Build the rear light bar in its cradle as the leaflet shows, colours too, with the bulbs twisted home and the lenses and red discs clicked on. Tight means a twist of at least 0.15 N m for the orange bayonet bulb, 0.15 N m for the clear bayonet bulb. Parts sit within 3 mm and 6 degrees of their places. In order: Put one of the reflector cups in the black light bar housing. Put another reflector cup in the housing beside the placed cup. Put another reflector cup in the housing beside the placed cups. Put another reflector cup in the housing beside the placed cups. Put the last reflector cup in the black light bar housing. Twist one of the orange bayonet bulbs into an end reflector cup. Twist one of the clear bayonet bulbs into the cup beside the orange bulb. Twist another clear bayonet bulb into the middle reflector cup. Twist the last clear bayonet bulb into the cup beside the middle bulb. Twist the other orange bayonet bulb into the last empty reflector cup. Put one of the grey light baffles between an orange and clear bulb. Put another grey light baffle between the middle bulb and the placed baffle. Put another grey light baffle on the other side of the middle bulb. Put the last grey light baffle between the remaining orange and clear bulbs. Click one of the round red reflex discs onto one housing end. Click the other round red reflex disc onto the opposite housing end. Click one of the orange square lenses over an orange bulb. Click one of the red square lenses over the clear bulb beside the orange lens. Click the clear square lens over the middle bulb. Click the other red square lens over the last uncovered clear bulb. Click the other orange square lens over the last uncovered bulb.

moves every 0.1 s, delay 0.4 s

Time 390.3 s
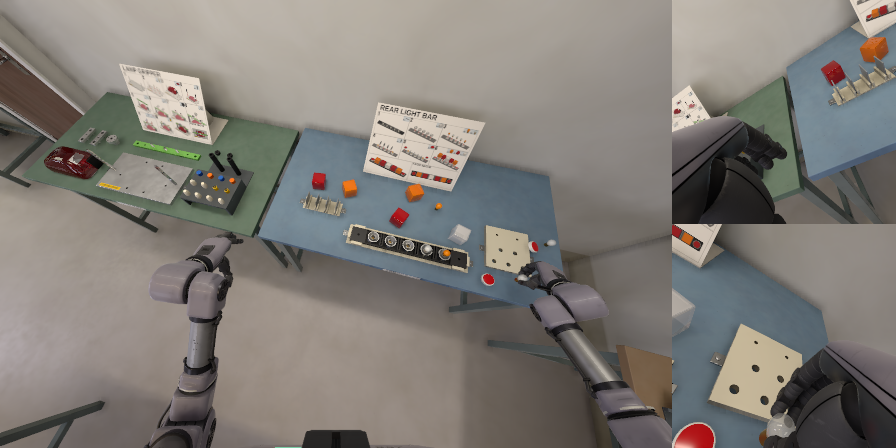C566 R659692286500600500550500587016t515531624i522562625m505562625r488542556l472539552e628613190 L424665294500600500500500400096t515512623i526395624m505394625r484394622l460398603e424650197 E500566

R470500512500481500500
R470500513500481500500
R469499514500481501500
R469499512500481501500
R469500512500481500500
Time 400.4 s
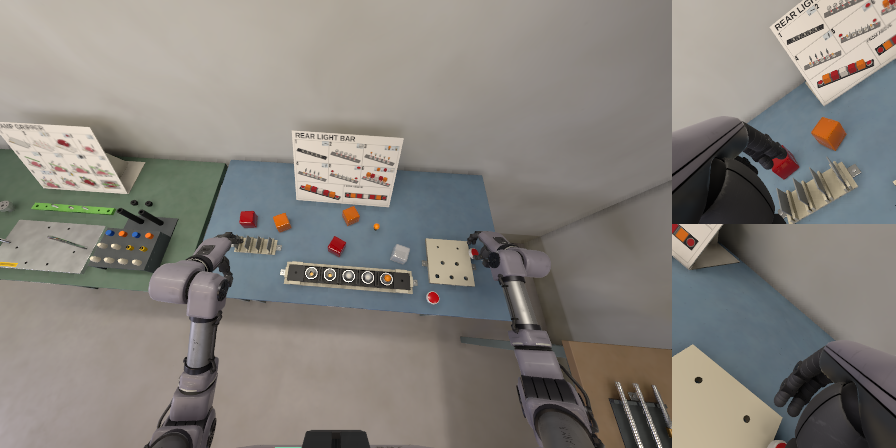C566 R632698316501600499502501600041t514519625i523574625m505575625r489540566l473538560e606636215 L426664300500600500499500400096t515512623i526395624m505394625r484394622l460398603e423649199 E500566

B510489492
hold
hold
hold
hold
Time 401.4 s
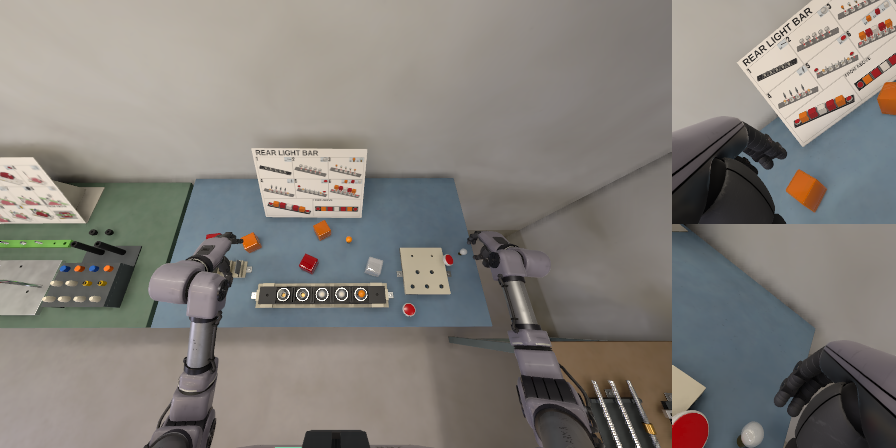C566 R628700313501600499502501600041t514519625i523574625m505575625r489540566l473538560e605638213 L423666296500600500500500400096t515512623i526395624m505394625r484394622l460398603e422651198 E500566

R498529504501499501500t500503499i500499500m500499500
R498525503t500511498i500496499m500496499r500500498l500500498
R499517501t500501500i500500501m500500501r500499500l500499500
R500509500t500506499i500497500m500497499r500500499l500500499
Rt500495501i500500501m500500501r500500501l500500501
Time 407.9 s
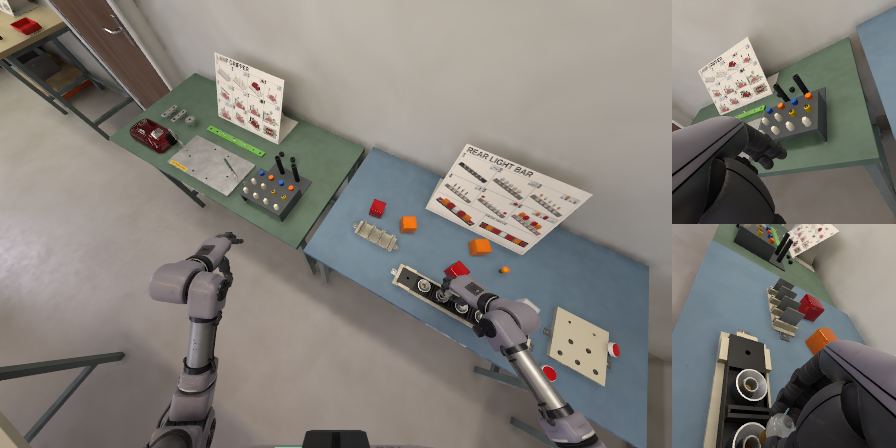C566 R595701275501600501450500586016t515531624i522562626m505562625r488543555l472540551e612623179 L420663295500600500501500400096t515512623i526395624m505394625r484394622l460398603e421648197 E500566

hold
hold
hold
hold
R501500500
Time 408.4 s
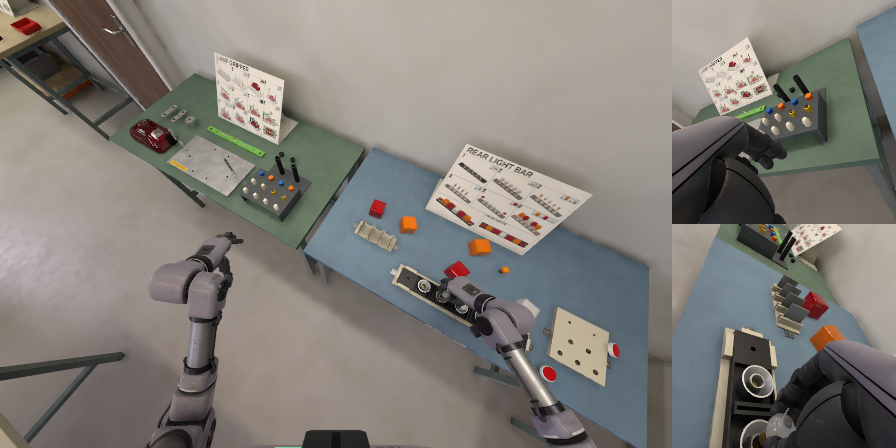C566 R595703275501600500450500586016t515531624i522562626m505562625r488543555l472540551e610626179 L420663295500600500501500400096t515512623i526395624m505394625r484394622l460398603e421648197 E500566

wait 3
R501502499
R501505498
R500507498
R500508499
R500508500500500501500
R501508500
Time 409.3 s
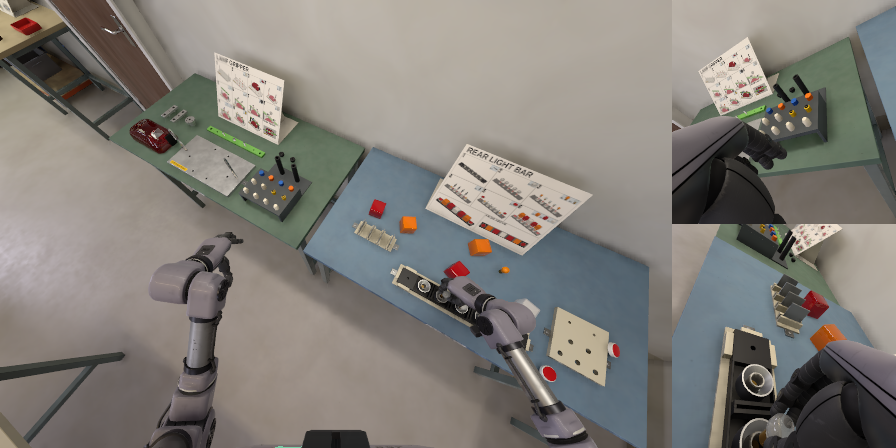C566 R595703275501600500450500586016t515531624i522562626m505562625r488543555l472540551e610626180 L420663295500600500501500400096t515512623i526395624m505394625r484394622l460398603e421648197 E500566

hold
hold
Rt503529488i499482493
hold
R500500499500502500500
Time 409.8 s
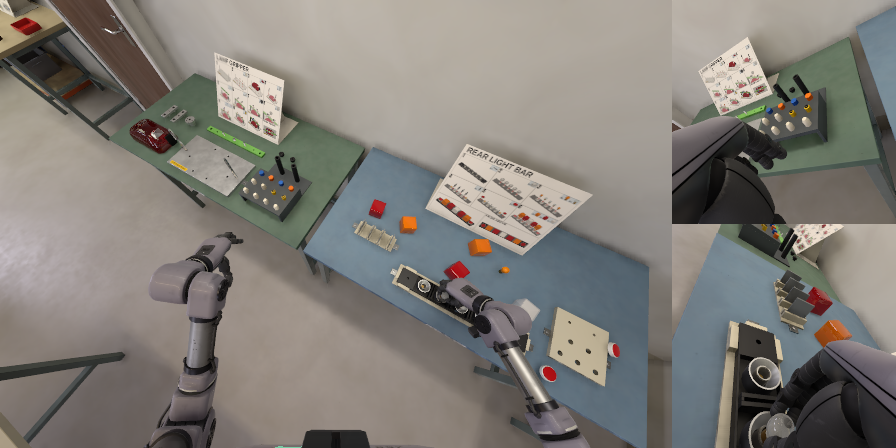C566 R596707275500600500450500586016t515531624i522562626m505562625r488543555l472540551e607628180 L420663295500600500501500400096t515512623i526395624m505394625r484394622l460398603e421648197 E500566

R500501499500512499500
R500502500500525499500
R500503499500538500500
R501503499500547500500
R500503499500551499500
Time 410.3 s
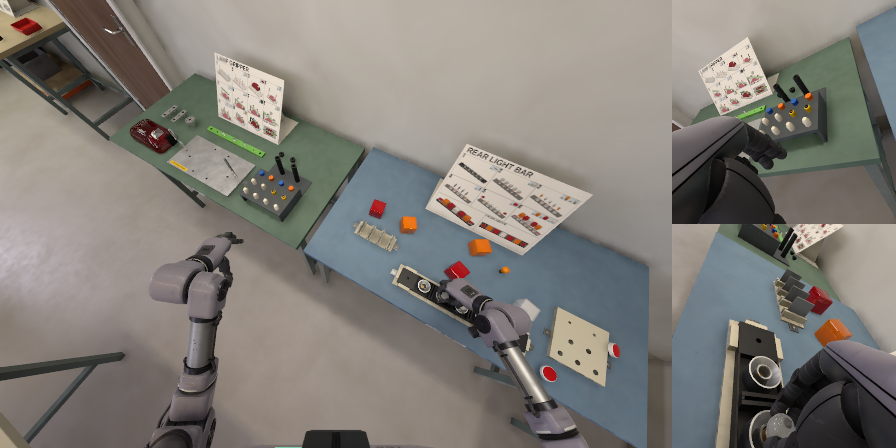C566 R596708275499600500451500587016t515531624i522562626m505562625r488543555l472540551e607628180 L420663295500600500501500400096t515512623i526395624m505394625r484394622l460398603e421648197 E500566

R500502498500551499500
R501503498499552499500
R501503498499552499500
R501503498499547499500
R501503498499538499500
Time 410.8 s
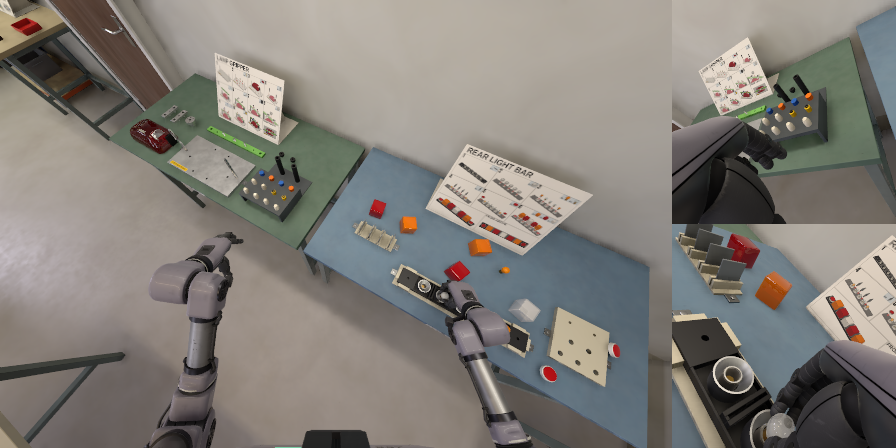C566 R596708275499600500517500599016t515531624i522562626m505562625r488543555l472540551e587638173 L420663295500600500501500400096t515512623i526395624m505394625r484394622l460398603e421649197 E500566

R500503497499530499500
R500503497499523500500
R501503497499517500500t507530488m500485494
R501503496499513500500
R500503496499511500500
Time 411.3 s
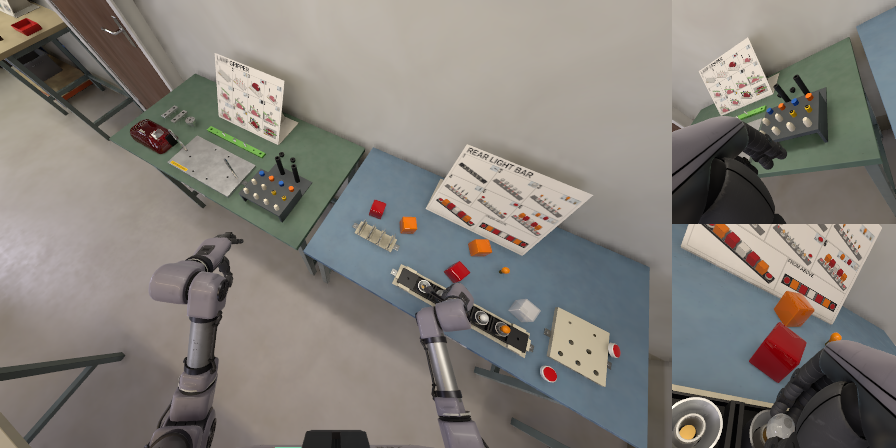C566 R596708275500600501585500552016t514531624i522561625m505562625r488543555l472540551e564647181 L420663295500600500501500400096t515512623i526395624m505394625r484394622l460398603e422649197 E500566

R500504496498508500500
R500504496498505500500
hold
Rt510530488m500484493
hold
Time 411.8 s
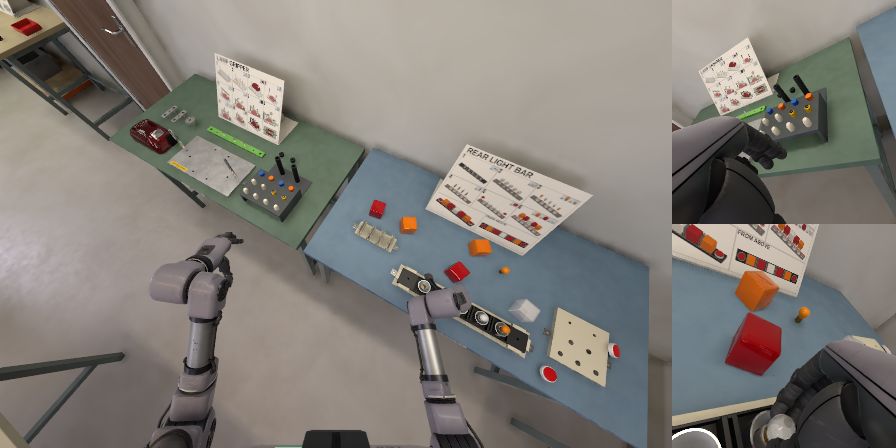C566 R596708275500600502597499525016t512531624i522561625m505563625r488543555l472540551e559649187 L420663295500600500501500400096t515512623i526395624m505394625r484394622l460398603e421649197 E500566

R500500498500500500500t509527490i499485494m500486494
R500501497t504513497i499493498m500493498
R501503496499501501500t499500500i500501500m500499500
Rm500501500
R501502496t500500499i500501500
R500501496499501500500t500500499m500501500
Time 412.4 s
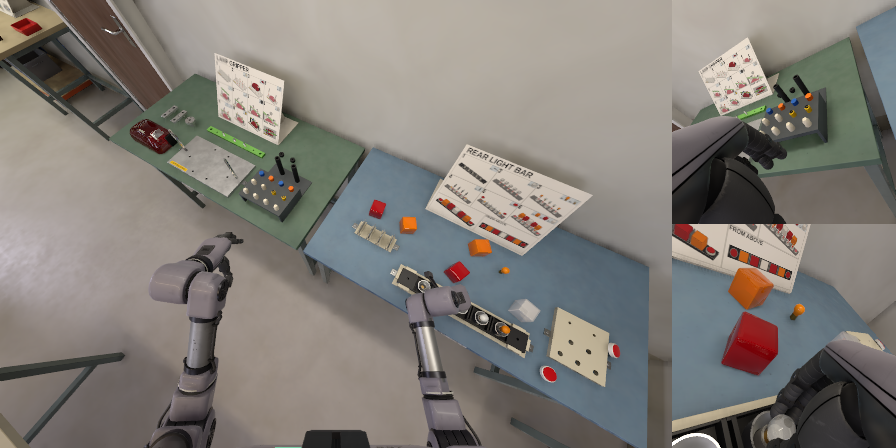C566 R595708276501600501598499521016t512530624i522561625m505563626r488543555l472540551e559650189 L420663295500600500501500400096t515512623i526395624m505394625r484394622l460398603e421649197 E500566

R500499499t500499500i500500499m500502500
R499492500t501495500i500505499m500505500r500499502l500499501
R500483500t502493500i501509499m500508499r500499505l500499504
R503470501500499500500t503492501i501511500m500509500r500497506l500499504
R507459503500497500500i501507501m500506500r500498506l500499505
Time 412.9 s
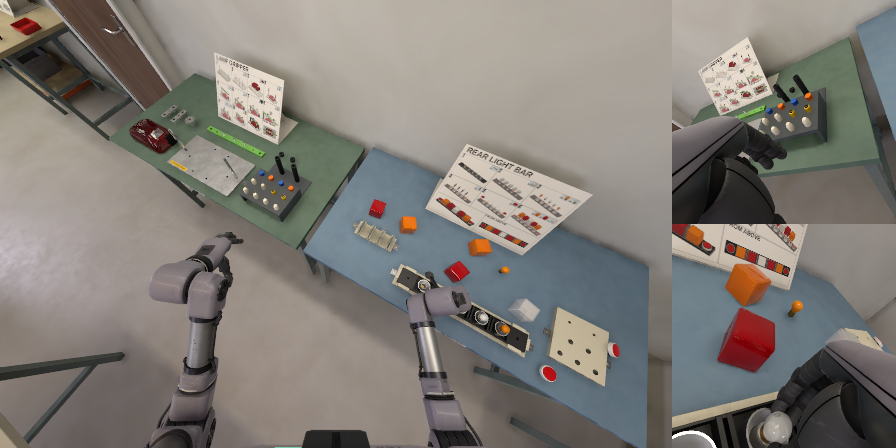C566 R596708275500600500598500520021t511528624i522564626m505564626r488543555l472540551e559650189 L420663295500600500501500400096t515512623i526395624m505394625r484394622l460398603e421648197 E500566

R522463508500492500500i500502500r500499505l500499504
R540480514499486500500t501499500r500500504l500499504
R552492517499482500500i500499500
R554497519500480500500
R553500518500480501500r500500501
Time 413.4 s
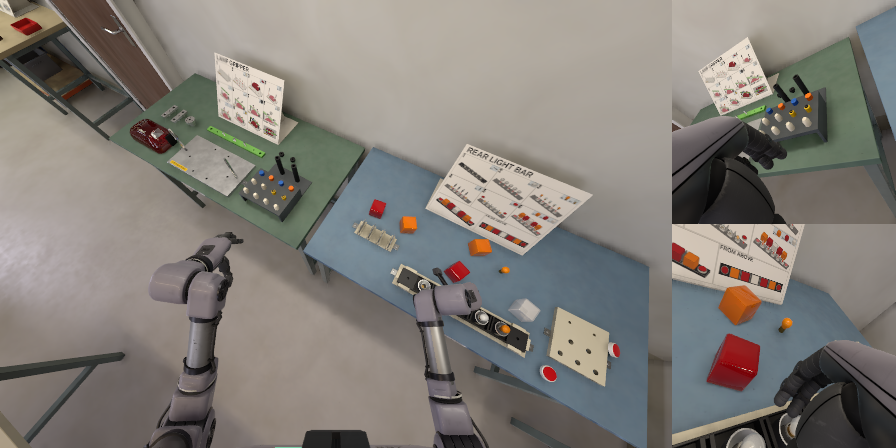C566 R598694276500600501597500523041t514519625i523575625m505574626r489540562l473538556e562649188 L420663295500600500501500400096t515512623i526395624m505394625r484394622l460398603e421648197 E500566

R554501519500480501500
R554500519501481500500
R554500519501481500500
R553500518500481500500
R554501518500480500500
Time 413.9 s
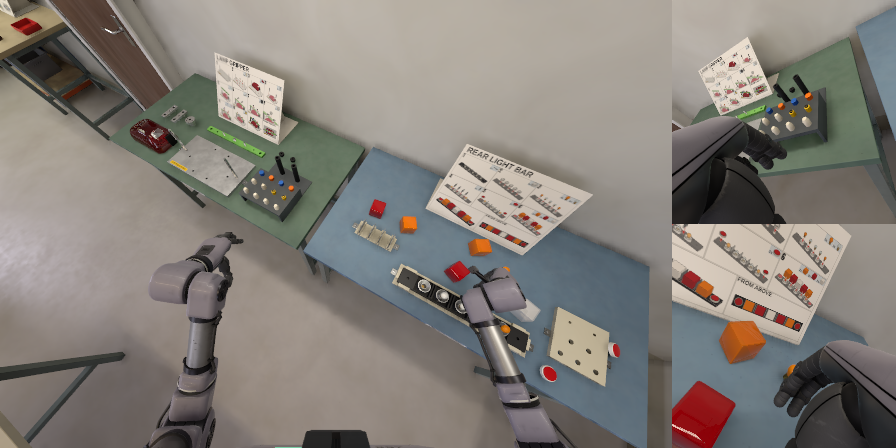C566 R625691285499600499584501554041t515519625i523574625m505575626r489540566l473538559e597638189 L420663295500600500501500400096t515512623i526395624m505394625r484394622l460398603e421648197 E500566

R549510517501482500500
R540522514502486500500
R523530508501492500500
R508528503
R501519500
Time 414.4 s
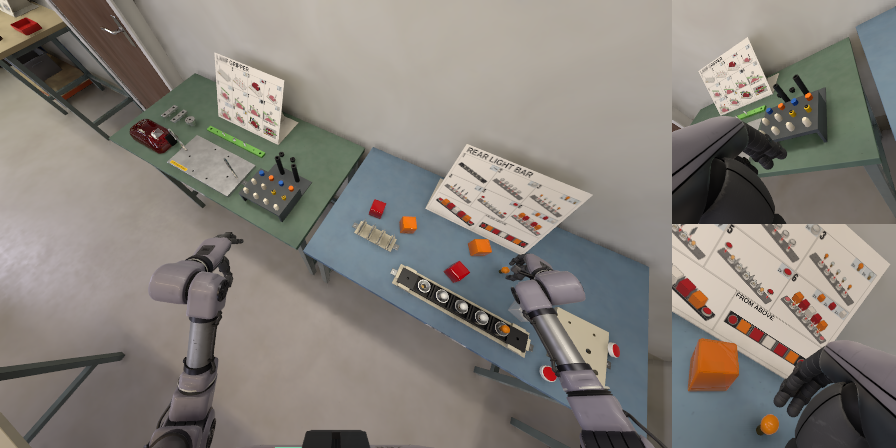C566 R653691295499600498559502581041t515519625i523574625m505575626r489540566l473538559e618622197 L420663295500600500501500400096t515512623i526395624m505394625r484394622l460398603e421648197 E500566

R499509499500500499500
hold
hold
hold
hold
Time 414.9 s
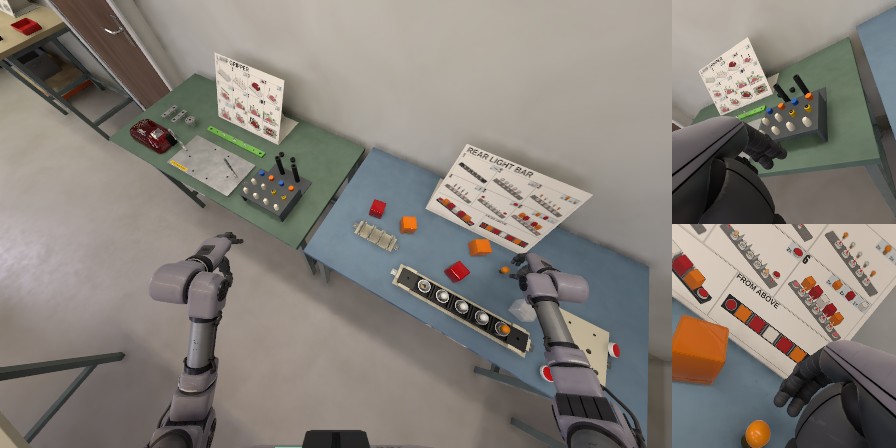C566 R662703298499600499551502586041t515519625i523574625m505575626r489540566l473538559e614627209 L420663295500600500501500400096t515512623i526395624m505394625r484394622l460398603e422649197 E500566

R499500500
R498500500
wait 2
R500505504501500500500t500501500i500499500m500499500
R500510506501499499500t500505500i500496500m500495500
R498514506t501505499i500497499m500497499
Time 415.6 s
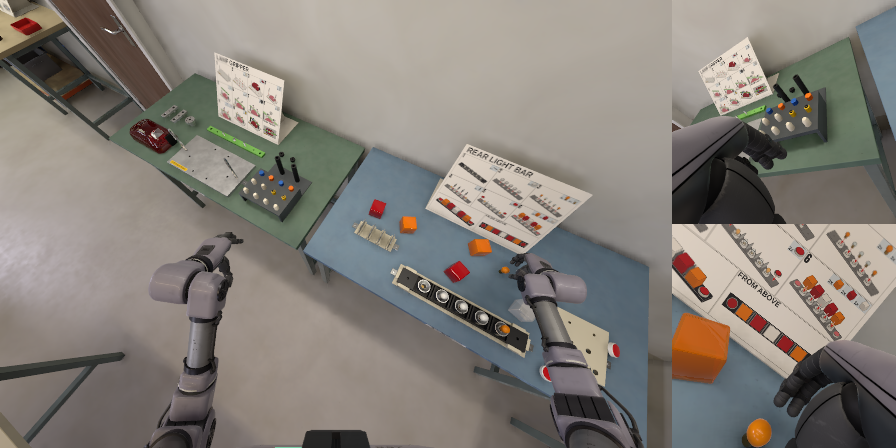C566 R661703298499600499551501586041t515519625i523574625m505575626r489540566l473538559e613628209 L420663295500600500501500400096t515512623i526395624m505394625r484394622l460398603e421648197 E500566

R499516502t501515497i499493499m500493498r500500498l500500498
R500516500501500500500t500501500i500499500m500499500r500500499l500500501
R500512500t500504500i500498500m500497500l500500499
R500507500t499494502i500502501m500502501r500500501l500500501
hold
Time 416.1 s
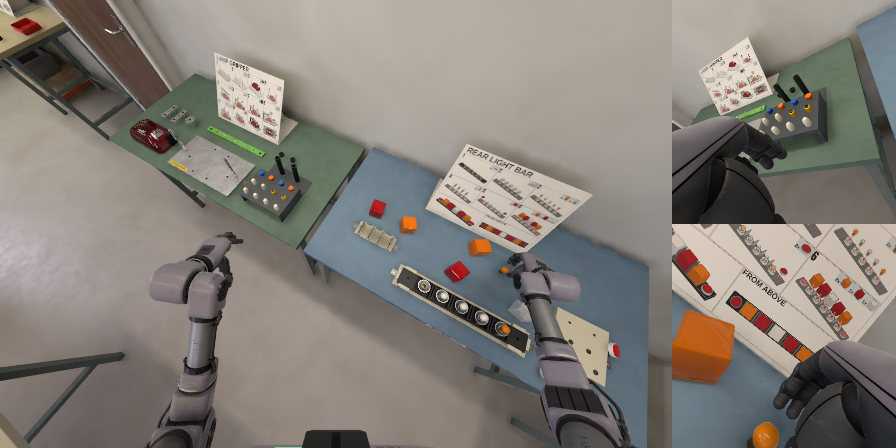C566 R661707300500600500550500587034t515522624i523571625m505571625r489540566l473538559e611630212 L420663295500600500501500400096t515512623i526395624m505394625r484394622l460398603e421648197 E500566

hold
Rt500499500
hold
hold
hold
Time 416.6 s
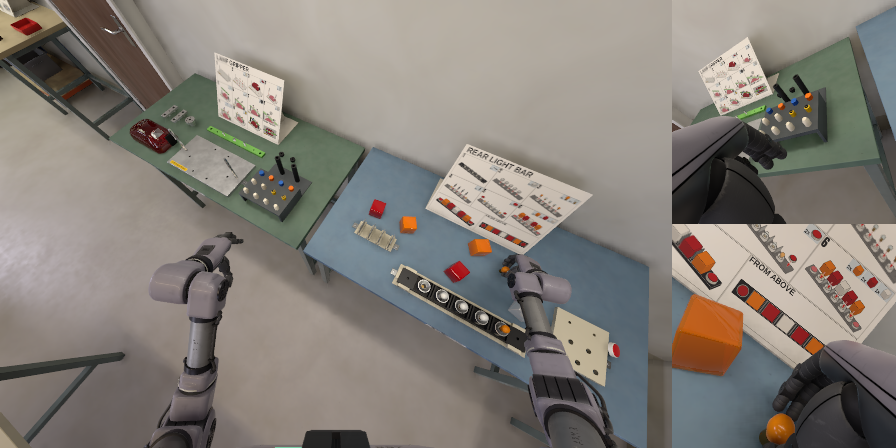C566 R661712300500600501550499587030t515525625i523570626m505570625r489540566l473538559e608632216 L420663295500600500501500400096t515512623i526395624m505394625r484394622l460398603e421648197 E500566

R501499500
hold
hold
hold
Rt500505500i500495500m500497500
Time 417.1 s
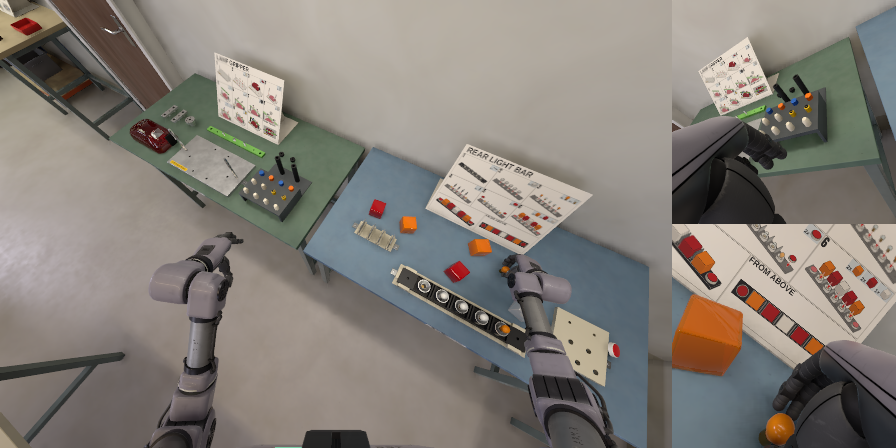C566 R661712300500600501550499587031t515524625i523570626m505570625r489540566l473538559e608632216 L420663295500600500501500400096t515512623i526395624m505394625r484394622l460398603e421648197 E500566

Rt500506500i499494500m500495500
Rt500506500i499493500m500495500
Rt500505500i499493500m500495500
Rt500500499i500498500m500495500
Ri500499499m500495500
Rt501508498i499494498m500498499
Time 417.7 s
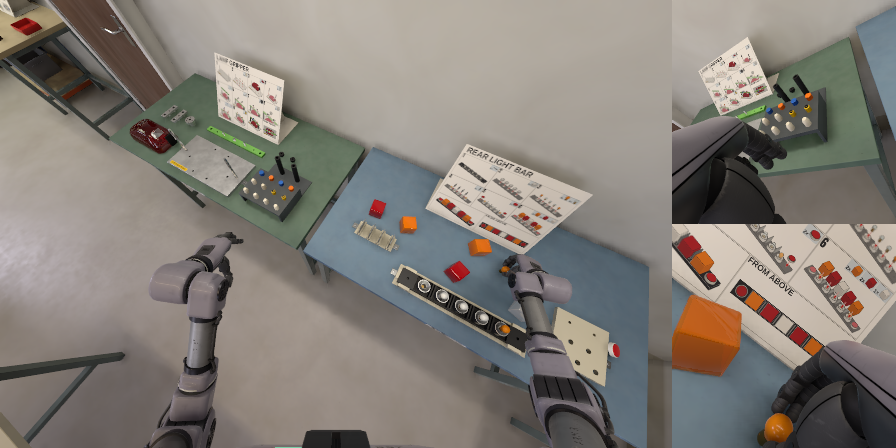C566 R661712300500600501550499587023t515529625i522566626m505567625r489540566l473538559e608632216 L420663295500600500501500400096t515512623i526395624m505394625r484394622l460398603e421648197 E500566

Rt502520495i499488497m500494497r500500498l500500498
Rt503527491i499486496m500491495r500500497
Ri499486495l500500497
R500496500t503524492i499485495r500500497
R500487500m500490496r500500497l500500498
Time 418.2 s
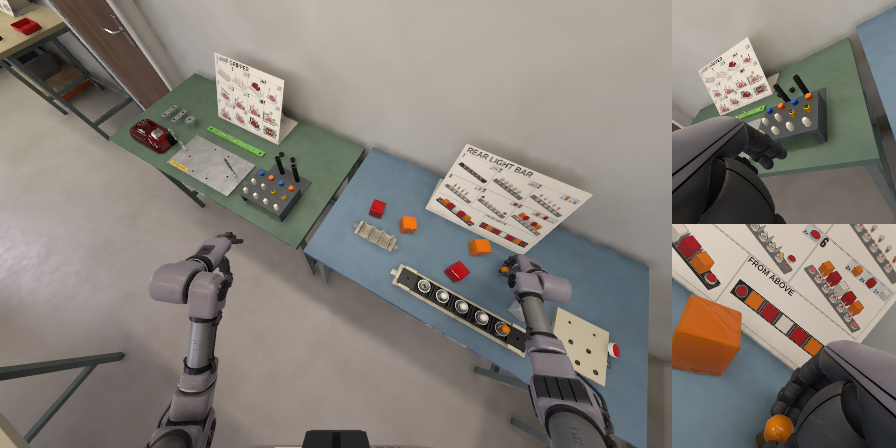C566 R661712300500600501550499587018t515529624i522562626m505562625r489540566l473538559e608632216 L420663295500600500501500400096t515512623i526395624m505394625r484394622l460398603e421648197 E500566

R497475499500498500500l500500498
R491463498500495500500t504525491r500500497l500500498
R482463496500490500500t504527490i499484494m500489495l500501498
R473474495499485501500t505530488i499482493m500487494r500501497l500501498
R467486494499482501500t505532486i498481493m500486493l500501498
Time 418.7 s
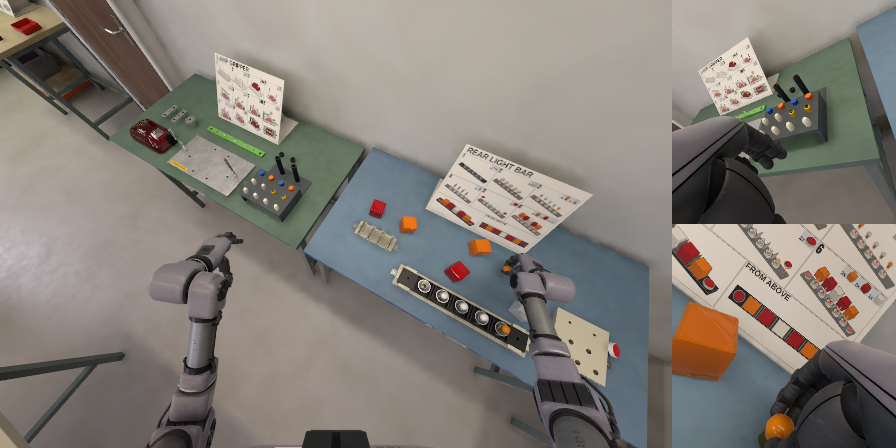C566 R661708300500600501550499587016t514531624i522562626m505562625r489540561l473538556e609631214 L420663295500600500501500400096t515512623i526395624m505394625r484394622l460398603e421648197 E500566

R465495494500481501500l500501498
R465499493500480501500r500501499
R466500494500480501500l500501499
R466500494500481501500
R466500494500481501500i498480492r500501499
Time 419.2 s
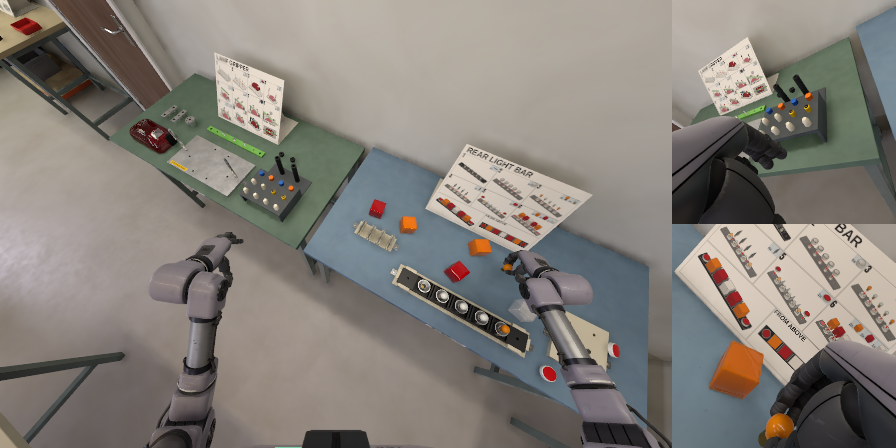C566 R649694298501600500528500596016t514531624i522562626m505562625r488541557l473539552e619622200 L420663295500600500501500400096t515512623i526395624m505394625r484394622l460398603e421648197 E500566

R466500494500481501500
R466500494500481501500
R466500493500481501500
R466500494500481501500
R466500494500481500500
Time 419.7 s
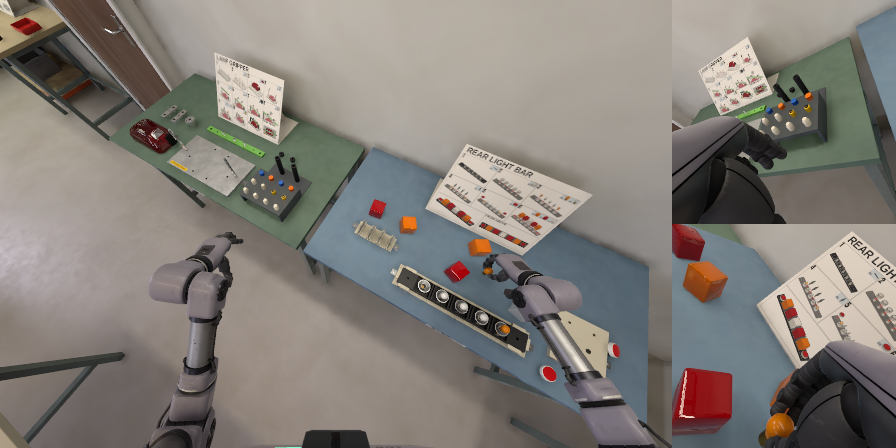C566 R631694294500600500493500600016t514532624i522562626m505562625r488542556l472540551e621619194 L420663295500600500501500400096t515512623i526395624m505394625r484394622l460398603e421648197 E500566

R467500495500481500500
R466500494499481501500
R466499494499481501500
R466499494500481501500
R467500494500482501500
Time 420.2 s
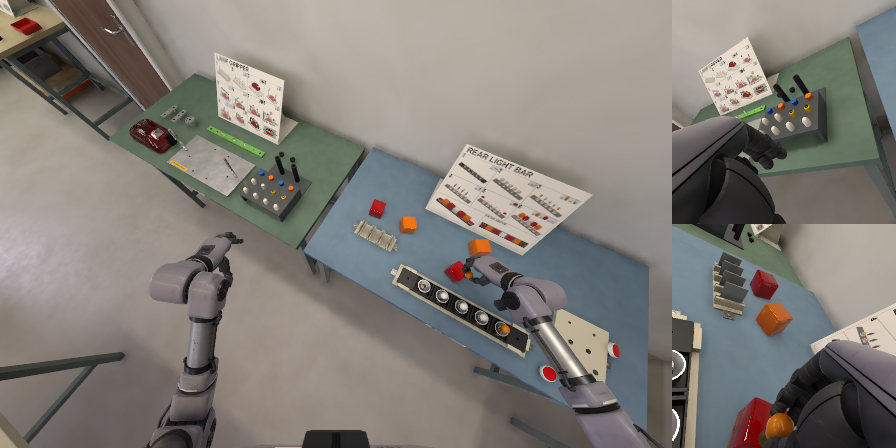C566 R613694291501600500460500592016t514531624i522562626m505562625r488543556l472540551e620619192 L420663295500600500501500400096t515512623i526395624m505394625r484394622l460398603e421649197 E500566

R466500494500481500500
R465500494500481500500
R468504494499482500500t506529488i499482493m500487494
R470511495499484501500t506532486i498480492m500486493
R478517496500488501500
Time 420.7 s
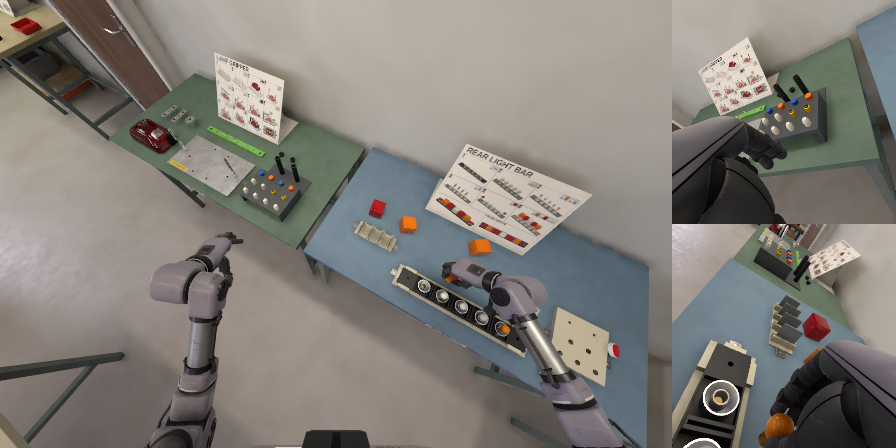C566 R595694287500600500431500572016t514531624i522562626m505562625r488543556l472540551e615625192 L420663295500600500501500400096t515512623i526395624m505394625r484394622l460398603e422649197 E500566

R489520498500494500500
R497517499
hold
R501502500500500500500
R501500500
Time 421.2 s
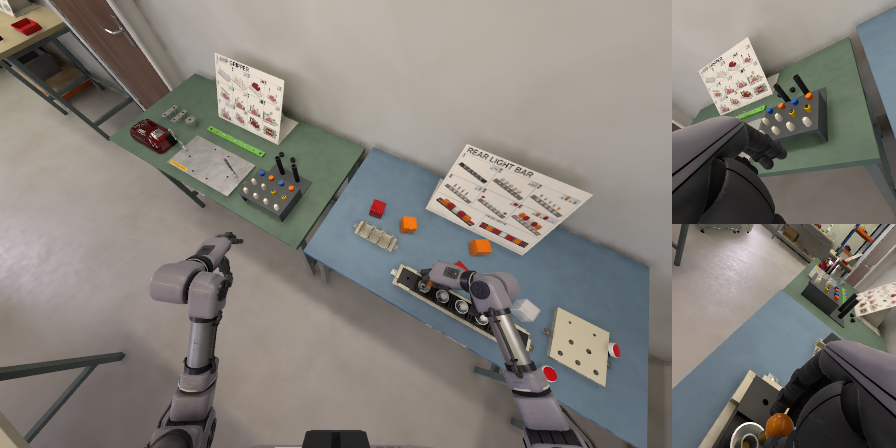C566 R580699284500600500414500550016t515531624i522562626m505562625r488543556l472540551e602636195 L420663295500600500501500400096t515512623i526395624m505394625r484394622l460398603e422649197 E500566

hold
R500501499
R501504498
R501506498
R501508499
R500508500
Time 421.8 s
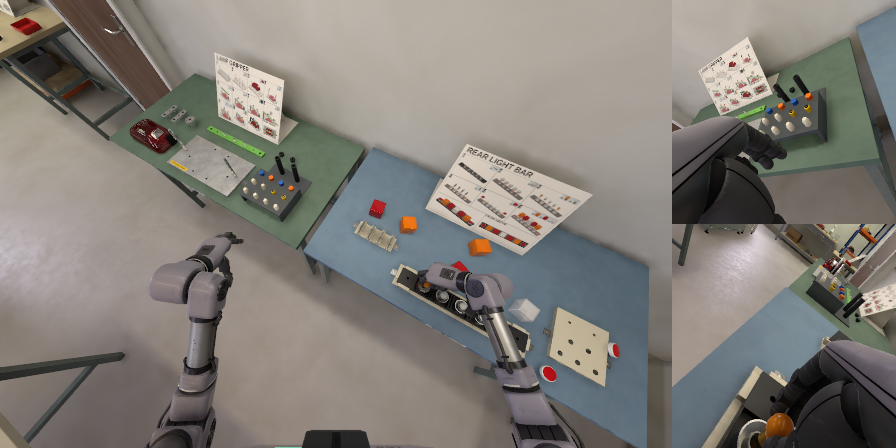C566 R580702284500600500413500550016t515531624i522562626m505562625r488543556l472540551e598639196 L420663295500600500501500400096t515512623i526395624m505394625r484394622l460398603e421648197 E500566

R500508500
R501506500
R501503500
hold
hold
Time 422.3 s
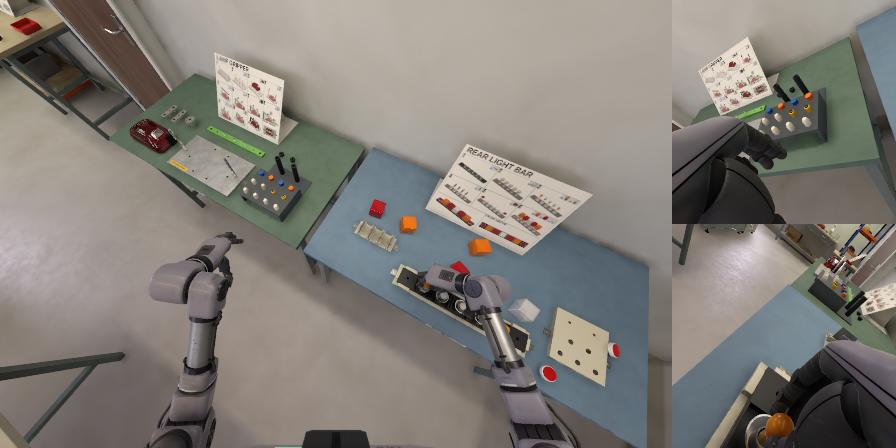C566 R580706284500600500413500550016t515531624i522562626m505562625r488543556l472540551e597639196 L420663295500600500501500400096t515512623i526395624m505394625r484394622l460398603e421648197 E500566

hold
R501500500500506500500
R501501500500518500500
R500502499499531499500
R500503499500543499500
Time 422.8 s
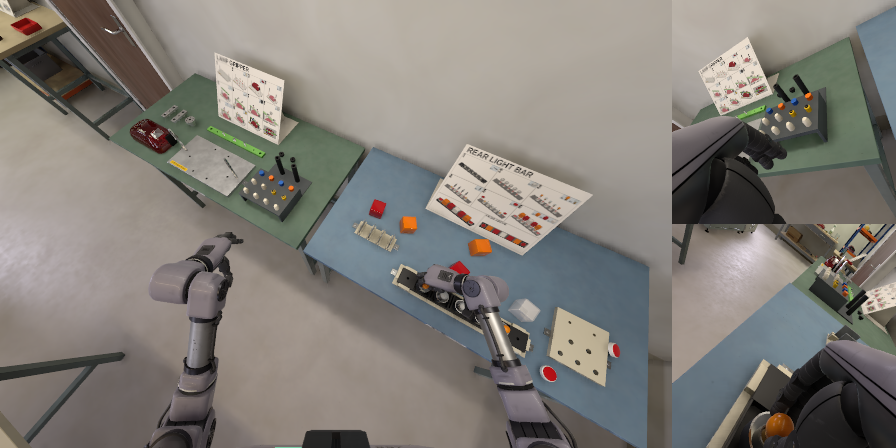C566 R580707284500600500413500550016t515531624i522562626m505562625r488543556l472540551e596640196 L420663295500600500501500400096t515512623i526395624m505394625r484394622l460398603e421648197 E500566

R500503499500550499500
R501502498500551499500
R501502498500551499500
R501502498500552499500
R501503498499550499500
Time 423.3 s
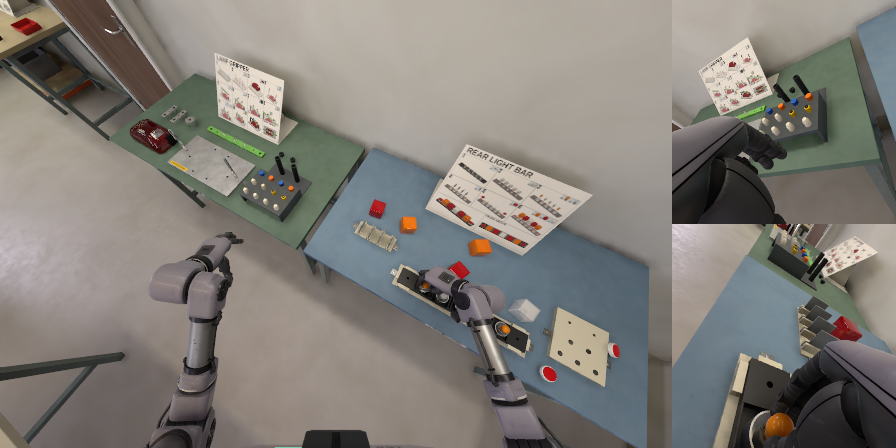C566 R580708284500600499441500581016t515531624i522562626m505562624r488543556l472540551e591641187 L420663295500600500501500400096t515512623i526395624m505394625r484394622l460398603e421648197 E500566

R500503498499542499500
R500503498499534498500
R501503498499526499500
R501503497499520499500
R502503497499515499500
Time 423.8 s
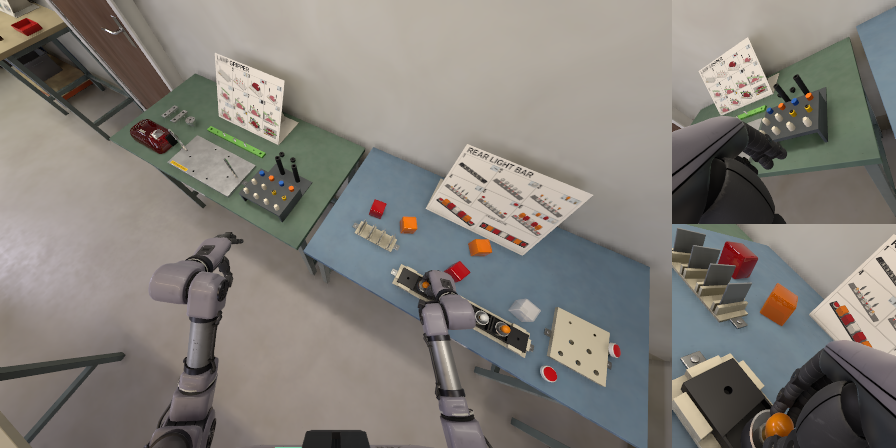C566 R580708284499600500529500596016t515531624i522562626m505562624r488543556l472540551e564647181 L420663295500600500501500400096t515512623i526395624m505394625r484394622l460398603e422649197 E500566

R502503497499512499500
R501503497499510500500
R502503497499508500500
hold
R502503496
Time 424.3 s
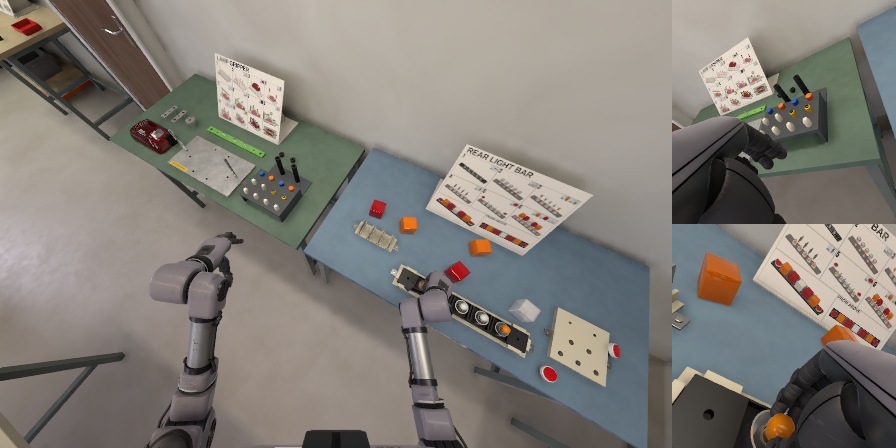C566 R580708284500600501567500574016t513531624i522561626m505562624r488543556l472540551e552649185 L420663295500600500501500400096t515512623i526395624m505394625r484394622l460398603e422649197 E500566

Rt511533486i499482493m500486494
hold
R501500498500500500500t508522493i499488496m500491497
R501501497499500500500t502505499i500497499m500498499
R502502496498501500500t500499500i500501500m500500499
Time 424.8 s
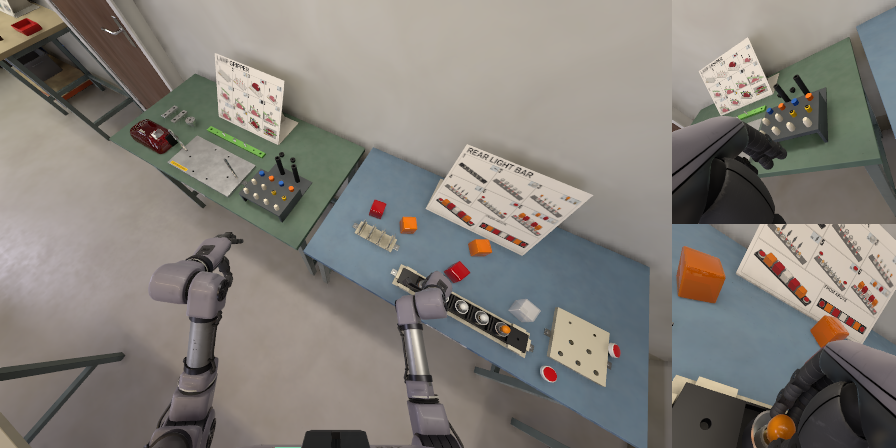C566 R580708284500600501574499567016t511531624i522560625m505562624r488543556l472540551e550649187 L420663295500600500501500400096t515512623i526395624m505394625r484394622l460398603e422649197 E500566

Rm500501500
R502501497i500501500
R501500498t500500499m500501500
R500497499t500497500i500502500m500504500
R500489499t501492500i501507499m500508500r500499504l500499503
R500479500t503494501i501507499m500506501r500497506l500499504
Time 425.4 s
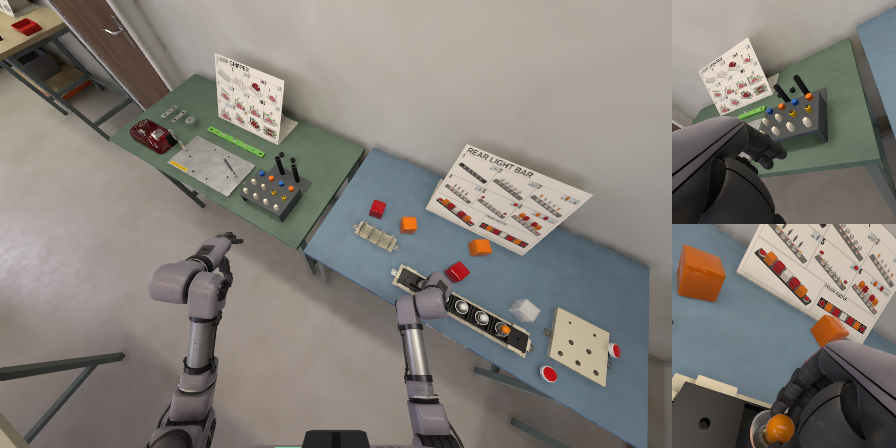C566 R580708284500600500574500567020t511529624i522563626m505564624r488543556l472540551e550649187 L420663295500600500501500400096t515512623i526395624m505394625r484394622l460398603e421649197 E500566

R498467503500497500500t503497500i500504499r500497507l500499505
R495466508500493500500t503501500m500499500r500499506l500499505
R491478513500487500500i500499500m500499500r500500504
R489494516499483500500l500499503
R488500517500481500500r500500501
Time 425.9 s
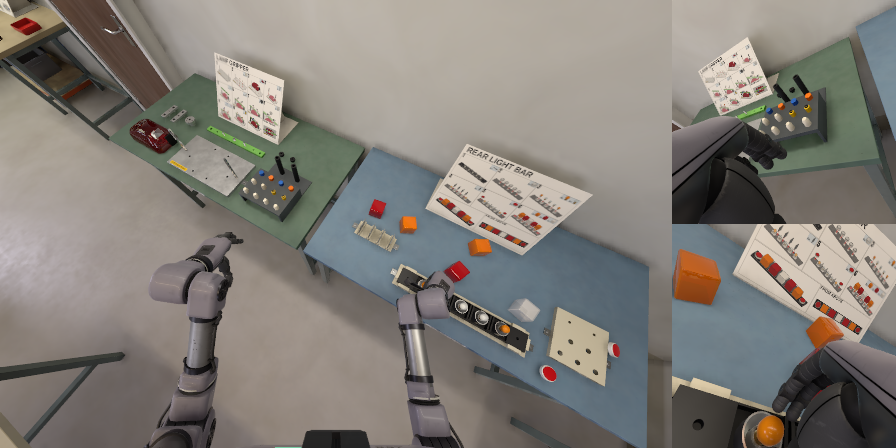C566 R580703284500600500575500567032t512523624i523570625m505570625r488541559l473539554e550649186 L420663295500600500501500400096t515512623i526395624m505394625r484394622l460398603e421648197 E500566

R488500518500481501500r500500501
R488500517500481501500
R488500518500481500500
R488500517500481500500
R487500517500481501500
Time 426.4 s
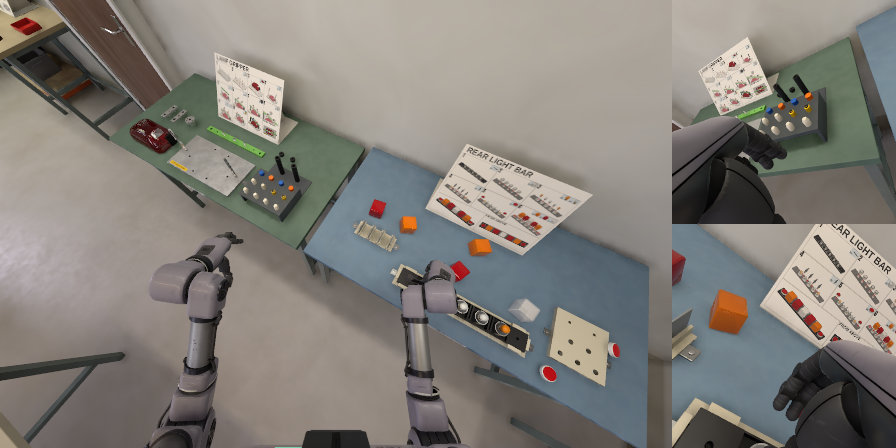C566 R576694290500600499556500583031t515524624i523570625m505570625r489540565l473538559e549650190 L420663295500600500501500400096t515512623i526395624m505394625r484394622l460398603e421648197 E500566

R488500517500481501500
R488500517500481501500
R488500517500481500500
R488500518500481500500
R488500518500481501500
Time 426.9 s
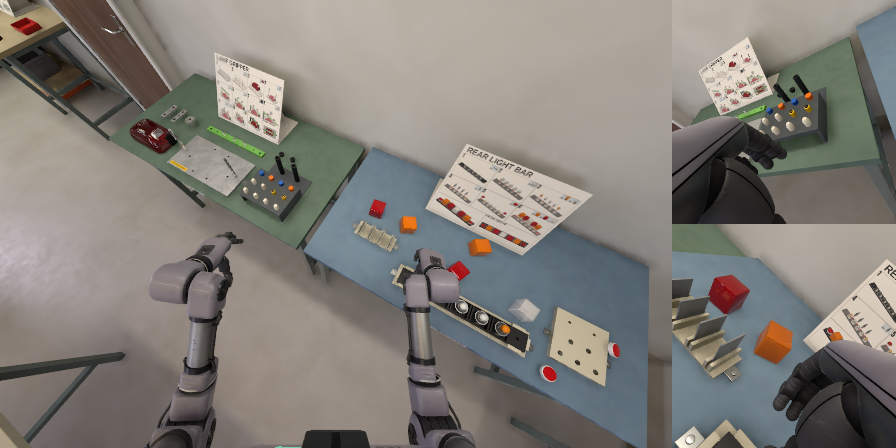C566 R569694299500600499524501597031t515524624i523570625m505570625r489540566l473537560e551651197 L420663295500600500501500400096t515512623i526395624m505394625r484394622l460398603e422648197 E500566

R488500517500481501500
R488500517500482501500
R487500517500482501500
R488500518501481500500
R489500517500481500500
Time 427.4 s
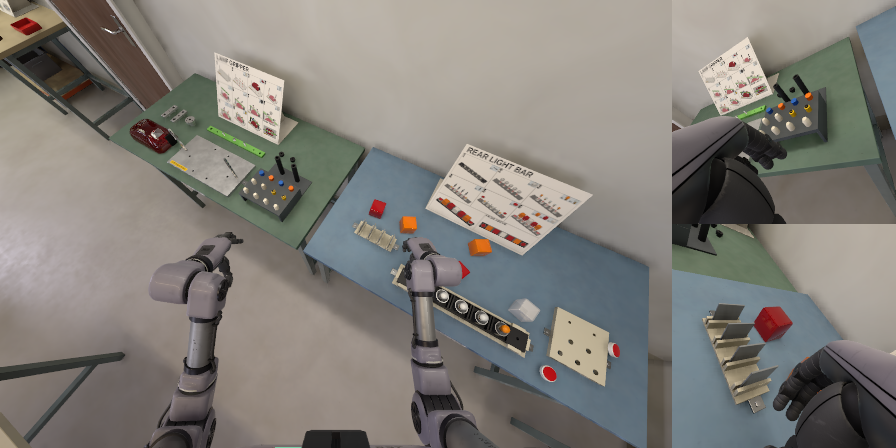C566 R562694309500600498489502599031t515524624i523570625m505570625r489540566l473537560e554652206 L420663295500600500501500400096t515512623i526395624m505394625r484394622l460398603e422649197 E500566

R488500517500481501500
R488500518500482501500
R487500518500481500500
R487500517500481500500
R487500517500481501500
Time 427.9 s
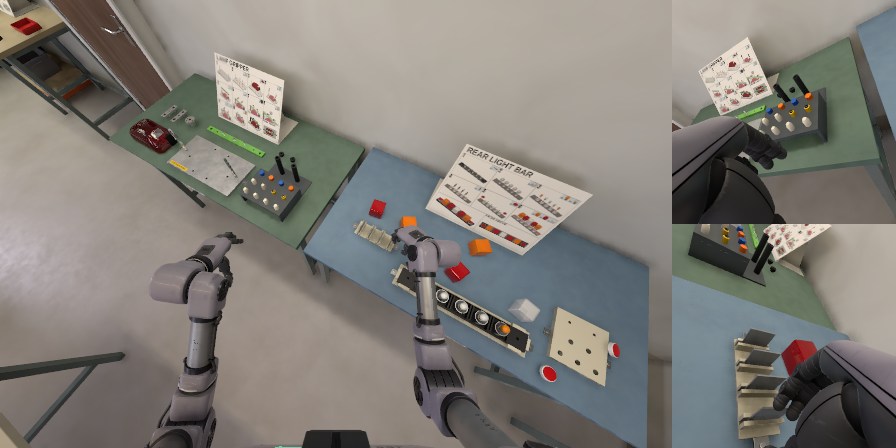C566 R556695318500600498456502590031t515524624i523570625m505570625r489540566l473537560e556651218 L420663295500600500501500400096t515512623i526395624m505394625r484394622l460398603e421649197 E500566

R488500517500481501500
R489501517500482500500
R490505515500484500500
R493512509500490500500
R497516504500496500500
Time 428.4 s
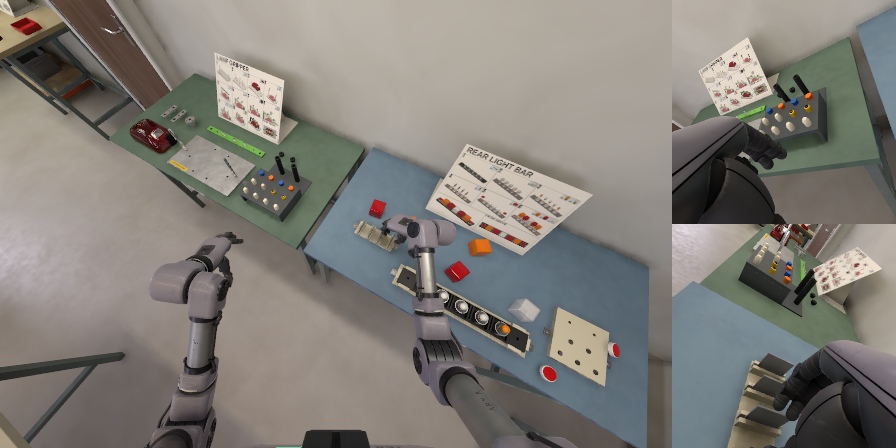C566 R549695327500600498428501569031t515524624i523570625m505570625r489540566l473537560e557647234 L420663295500600500501500400096t515512623i526395624m505394625r484394622l460398603e422649197 E500566

R499511500
hold
hold
R500507501501499501500t500502500i500499500m500498500
R499515501502499501500t500505500i500496500m500495500
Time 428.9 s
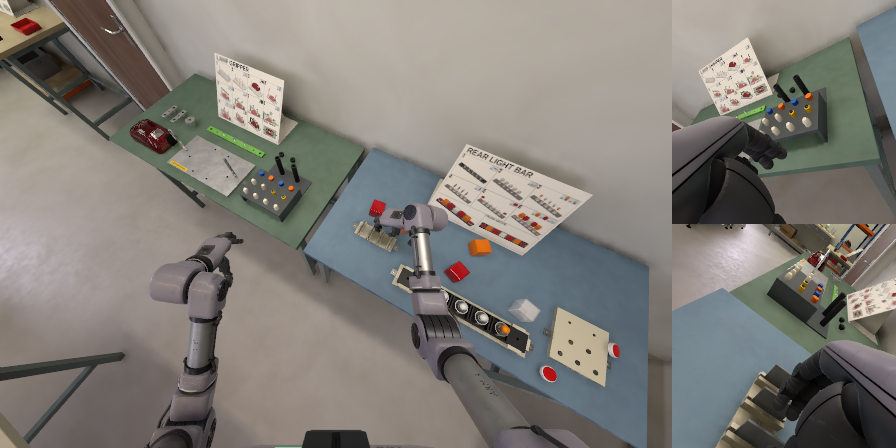C566 R545699333500600498414501551031t515524624i523570625m505570625r489540566l473537560e556642245 L420663295500600500501500400096t515512623i526395624m505394625r484394622l460398603e422649197 E500566

R500517501m500495500
R499515500t500504500i500496500m500495500
R500509501t500504500i500496500
Rt500501500i500501500m500499500
Rt501507498i500497499m500496498r500500499l500500499
